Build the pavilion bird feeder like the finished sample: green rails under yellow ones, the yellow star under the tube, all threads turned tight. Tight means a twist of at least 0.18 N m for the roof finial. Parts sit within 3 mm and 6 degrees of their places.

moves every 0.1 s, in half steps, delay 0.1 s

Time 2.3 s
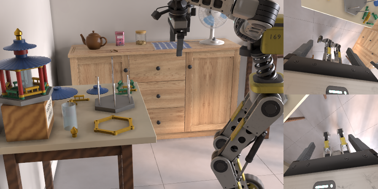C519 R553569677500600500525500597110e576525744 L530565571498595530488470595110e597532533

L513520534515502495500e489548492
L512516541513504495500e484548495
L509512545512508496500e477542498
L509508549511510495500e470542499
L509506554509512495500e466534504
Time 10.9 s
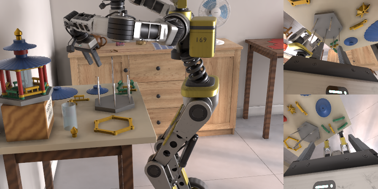C519 R469568669500600500524500597110e491525736 L445590609529588537421500562046e480542538

L435558513533422490500
L429560511534422496500e528528479
L424564509531426500500
L426570509529432503500
L433578505526440507500
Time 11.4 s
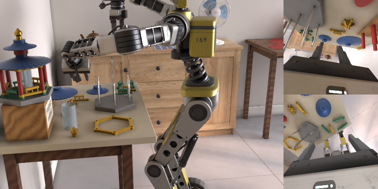C519 R469568669500600500524500597110e491525736 L427607612496570571400501494046e486550533

L451580500517462507500
L471576501506484504500
L486556503501494502500
L495536503
L501516502
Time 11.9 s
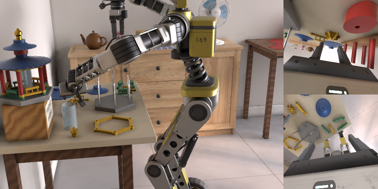C519 R469568669500600500524500597110e491525736 L415627613472560574407501464046e483559535

hold
hold
L500500500
L500502500500502500500
L498514501501504502500e499518503
L498528501501506502500e496530506
